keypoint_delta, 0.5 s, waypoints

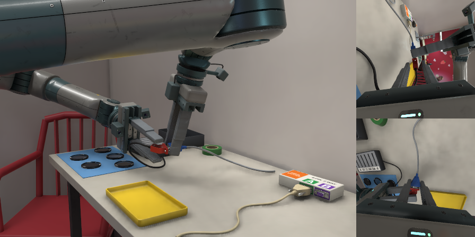R -15 218 843, -24 96 16, 32 23 -92, 31. L -54 221 832, 56 21 -80, 10 -98 -19, 41. Camera 1082, 0 17 98, 100 0 0

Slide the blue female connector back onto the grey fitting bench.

R500500500510507472490493528 L477485534
